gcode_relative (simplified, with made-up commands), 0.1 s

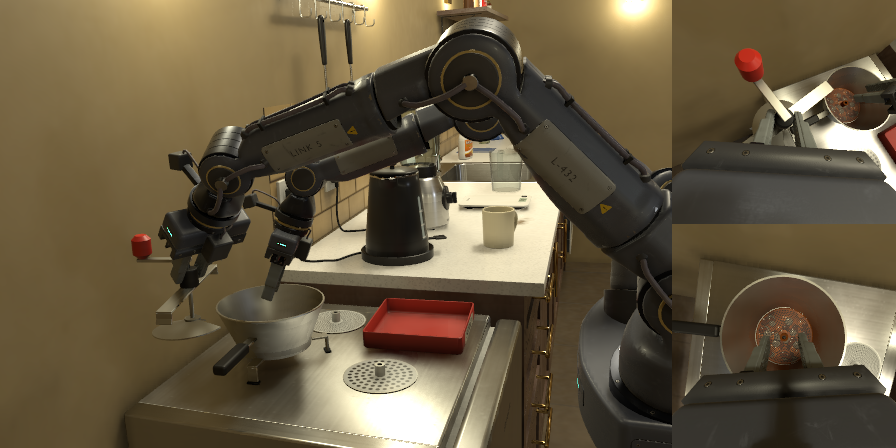R 712 -37 138, 36 9 -93, 25 -97 1, 40. L 714 208 250, 58 -31 -76, -47 -88 0, 26. Base. Camera 178 973 516, 36 -91 -23, -93 -35 -6

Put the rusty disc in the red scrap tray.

T1 G91 G1 X-0.7 Y0.6 Z-15.8
T2 G91 G1 X0.0 Y0.0 Z0.0 A0.0 B0.0 C0.0 S0.1
